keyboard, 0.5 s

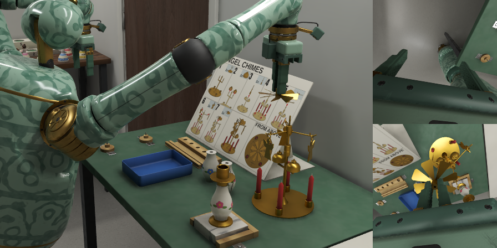R 230 345 1195, 0 100 0, 33 -1 -94, 13. L -349 434 1714, 0 100 0, 54 0 -84, 110. Base. Camera 636, 0 35 94, 100 -1 0

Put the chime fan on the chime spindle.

R> d21 f18 s41 x12
